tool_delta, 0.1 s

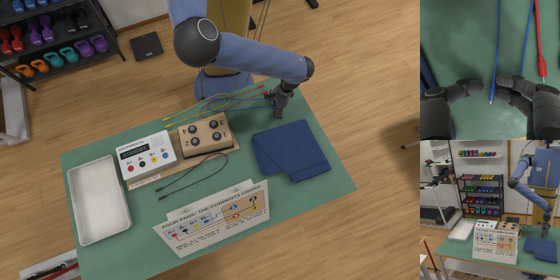R 299 1044 495, 0 100 1, -4 -1 100, 21, tips 0 -23 158, 15 21 160, -15 20 160. Base. Camera 1047, -3 95 30, 100 3 0

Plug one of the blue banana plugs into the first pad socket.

R500501501501500500491t500504500i500496500m500495500 B500500500
